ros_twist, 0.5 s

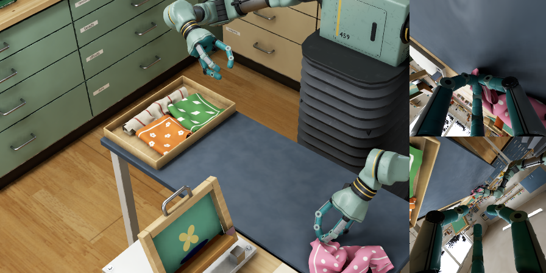R 428 -258 180, 21 91 -35, -14 38 91, 39, tips 0 -27 147, 24 14 147, -24 14 147. L 646 273 24, 58 -26 -77, -67 39 -63, 0, tips 0 9 143, 6 -4 142, -5 -4 142. Base. Camera 1591 826 1324, -53 -53 -66, -68 73 -5

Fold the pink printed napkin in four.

right_twist: {linear: {x: 0.000, y: 0.000, z: 0.000}, angular: {x: 0.00, y: 0.00, z: 0.00}}
right_gripper: {position: 0.039}
right_thumb: {thumb_x: 0.000, thumb_y: 0.000, thumb_z: 0.000}
right_index: {index_x: 0.000, index_y: 0.000, index_z: 0.000}
right_middle: {middle_x: 0.000, middle_y: 0.000, middle_z: 0.000}
left_twist: {linear: {x: 0.000, y: 0.005, z: 0.023}, angular: {x: 0.00, y: 0.00, z: 0.00}}
left_gripper: {position: 0.000}
left_thumb: {thumb_x: 0.000, thumb_y: -0.003, thumb_z: -0.001}
left_index: {index_x: -0.003, index_y: 0.002, index_z: -0.002}
left_middle: {middle_x: 0.003, middle_y: 0.002, middle_z: 0.000}
cmd_vel: {linear: {x: 0.000, y: 0.000}, angular: {z: 0.000}}
